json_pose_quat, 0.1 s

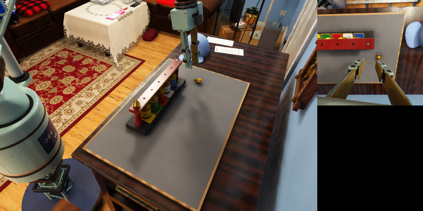R 779 269 166, 19 -12 -97, 62 78 2, 45. Camera 622 -562 707, 0 70 -71, 100 0 0
{"arm": {"position": [0.779, 0.269, 0.166], "rotation": [0.111, 0.327, 0.938, -0.027], "gripper": 0.045}}

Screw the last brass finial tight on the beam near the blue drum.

{"arm": {"position": [0.801, 0.290, 0.144], "rotation": [0.124, 0.252, 0.959, -0.024]}}
